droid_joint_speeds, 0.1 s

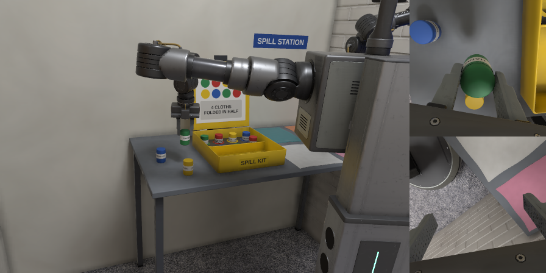R joints 132 17 -109 122 -63 31 111, 410 -110 1101, 0 -1 -100, 100 -8 0, 110. L joints 39 98 -42 123 -78 0 122, 325 560 945, 13 1 -99, 7 -100 0, 39. Torso joints 725. Base. Camera -846 469 1340, 94 1 -33, 2 -100 4

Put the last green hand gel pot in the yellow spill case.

[-0.01, 0.00, -0.02, -0.04, -0.01, 0.01, -0.05, 0.00, -0.08, -0.16, 0.21, 0.00, -0.18, -0.05, 0.11, 0.67, -0.004, 0.000, 0.000, 0.00]
